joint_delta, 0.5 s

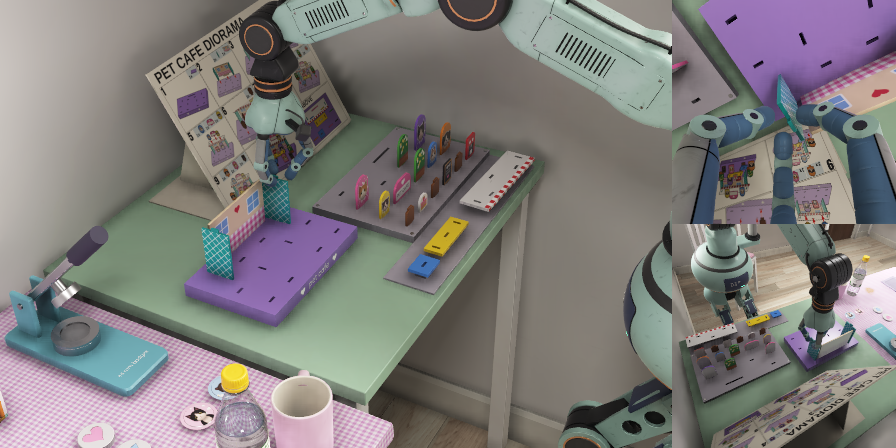R joints 3 49 57 2 64 -27, 637 -29 106, 1 2 -100, 92 40 2, 21, tips 0 -18 146, 18 11 146, -15 8 146. Torso joints 240. Base. Camera 16 1254 981, 31 -76 -57, -93 -35 -4

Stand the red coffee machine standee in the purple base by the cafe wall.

R572358730532392475503t500498501i499499501m498502501
